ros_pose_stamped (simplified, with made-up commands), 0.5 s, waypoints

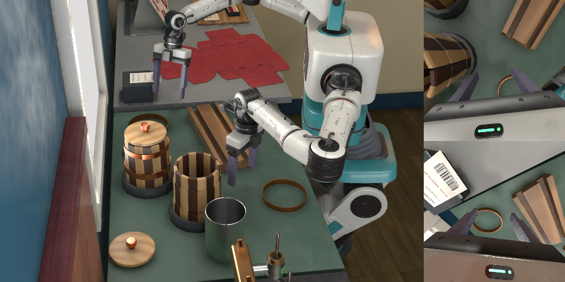R 609 -117 100, 8 25 -97, -93 36 1, 95. L 317 300 87, 4 -6 -100, -50 -86 3, 95. Base. Camera 261 1627 1130, 9 -81 -57, -99 -11 0
right_pose: {position: {x: 0.6088, y: -0.1175, z: 0.0999}, orientation: {x: -0.561, y: 0.817, z: 0.078, w: 0.105}}
right_gripper: {position: 0.0950}
left_pose: {position: {x: 0.3165, y: 0.2998, z: 0.0867}, orientation: {x: 0.965, y: -0.260, z: 0.027, w: 0.024}}
left_gripper: {position: 0.0948}
base: {forward: 0.0000, left: 0.0000, turn_left: 0.000}

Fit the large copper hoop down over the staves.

right_pose: {position: {x: 0.6239, y: -0.1082, z: 0.0806}, orientation: {x: -0.562, y: 0.817, z: 0.078, w: 0.106}}
left_pose: {position: {x: 0.4161, y: 0.1618, z: 0.0792}, orientation: {x: 0.925, y: -0.373, z: 0.060, w: 0.048}}
base: {forward: -0.0001, left: 0.0000, turn_left: 0.000}
